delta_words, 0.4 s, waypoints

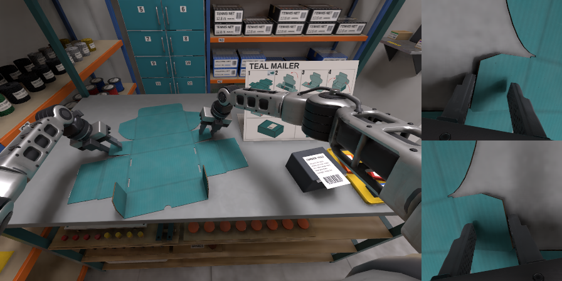R -17 474 526, -37 91 18, 92 33 22, 40. L -371 474 439, 25 91 33, 92 -33 23, 40. Base. Head -15 45. Camera 499, 0 71 71, 100 0 0

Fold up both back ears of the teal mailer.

R left 17 up 34 near 3 tipnear 2 tipleft 9 L right 18 up 33 away 5 tipaway 2 tipright 8 close 1 B500500500
